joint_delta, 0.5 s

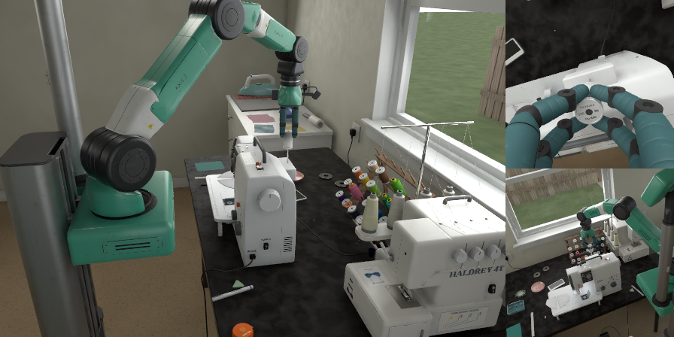R joints -37 42 74 0 64 142, 519 346 380, 0 0 -100, -26 -97 0, 0, tips 19 -8 145, 18 8 145, -18 8 145, -18 -9 145. Torso joints 928. Camera 179 -853 795, 17 90 -40, 98 -19 0

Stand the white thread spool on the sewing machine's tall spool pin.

R500505507500488501500t500506497i500488495m500489495r500513494
